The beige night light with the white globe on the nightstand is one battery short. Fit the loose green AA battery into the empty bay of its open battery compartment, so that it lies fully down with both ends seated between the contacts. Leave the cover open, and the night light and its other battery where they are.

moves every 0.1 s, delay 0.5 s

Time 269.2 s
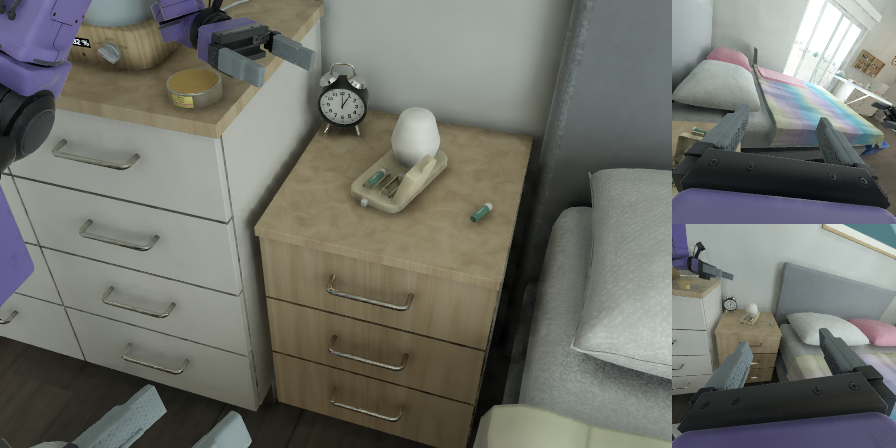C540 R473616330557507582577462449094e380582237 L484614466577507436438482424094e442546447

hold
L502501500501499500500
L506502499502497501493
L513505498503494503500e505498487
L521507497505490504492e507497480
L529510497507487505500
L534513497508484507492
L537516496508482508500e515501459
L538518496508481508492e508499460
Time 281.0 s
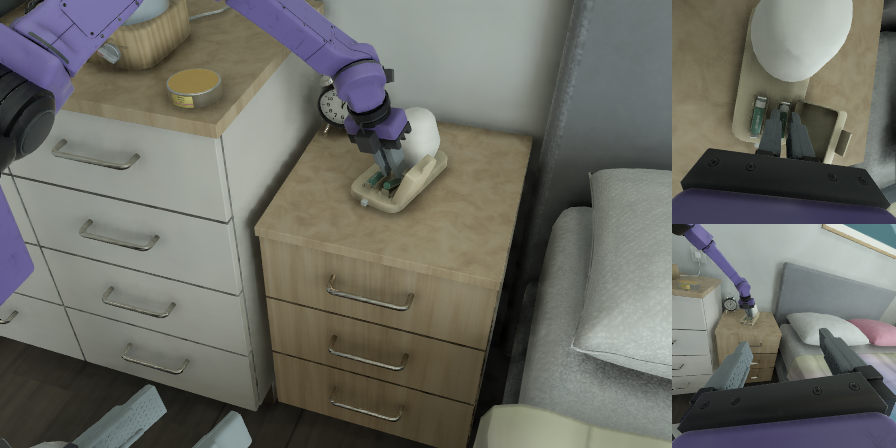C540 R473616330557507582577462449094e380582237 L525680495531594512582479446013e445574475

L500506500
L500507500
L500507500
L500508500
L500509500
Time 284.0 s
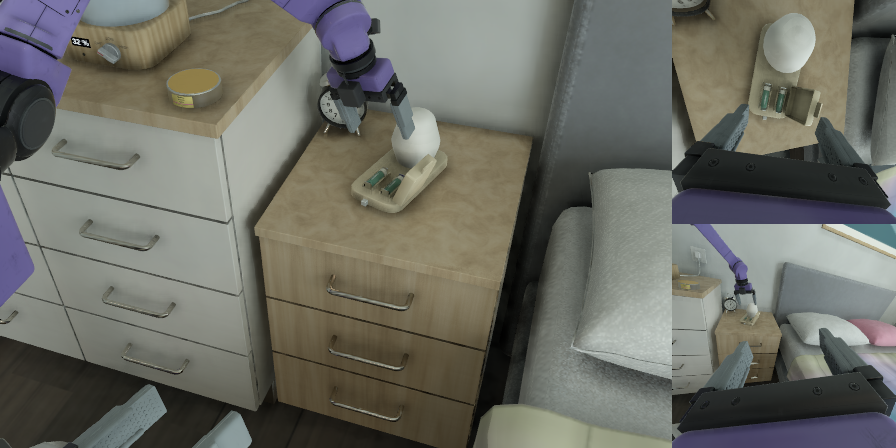C540 R473616330557507582577462449094e380582237 L518657492531594511582479447094e435556468

hold
hold
hold
hold
hold
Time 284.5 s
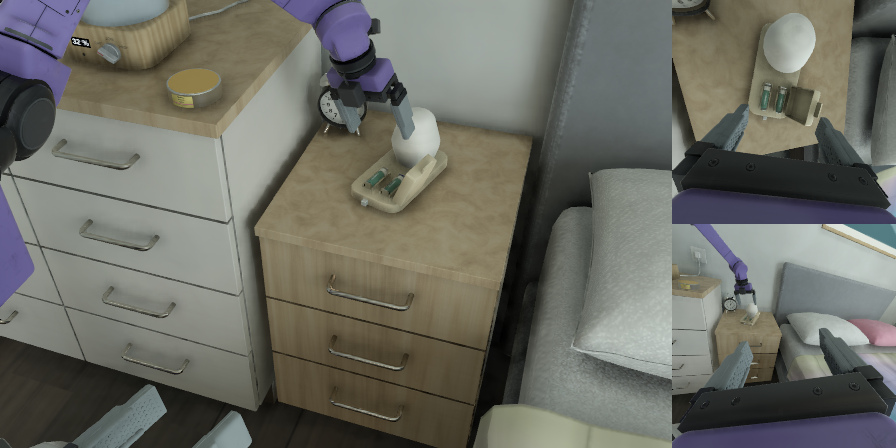C540 R473616330557507582577462449094e380582237 L518657492531594511582479447094e435556468

done
